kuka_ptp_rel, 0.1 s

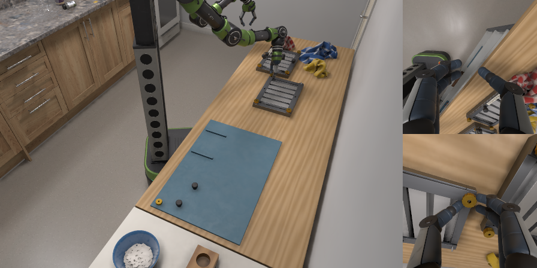R joints -25 38 46 -33 -104 -59, 618 -37 905, 2 2 -100, 15 99 2, 22, tips 0 -21 146, 12 19 147, -12 17 147. L joints 34 15 97 23 -79 146, 541 476 997, 0 -1 -100, 100 -4 0, 30, tips 0 24 145, 12 -23 146, -12 -23 147. Torso joints 737. Base. Camera 71 -1562 1904, 5 72 -69, 100 -7 0

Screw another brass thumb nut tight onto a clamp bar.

R: PTP_REL {A1 0.23, A2 -0.03, A3 0.16, A4 0.97, A5 -0.26, A6 1.30}
R: GRIP(29.8)
L: PTP_REL {A1 0.02, A2 -0.04, A3 0.10, A4 0.01, A5 -0.04, A6 0.00}
L: GRIP(29.8)
